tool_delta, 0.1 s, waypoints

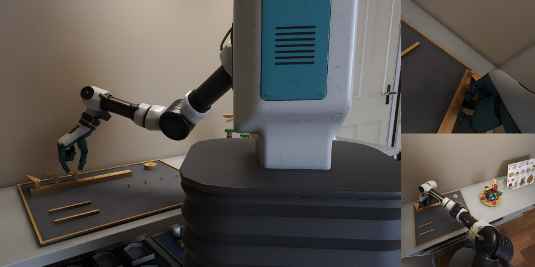R -410 315 999, 1 100 -3, -82 -1 -57, 13, tips 15 27 124, 15 66 125, 7 43 74, -10 40 66, -21 39 60. Base. Camera 1205, 0 20 98, 100 0 0

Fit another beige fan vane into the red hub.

R500501517501500500497t500503499i500498499m500500499r500500500l501500500 B500500501
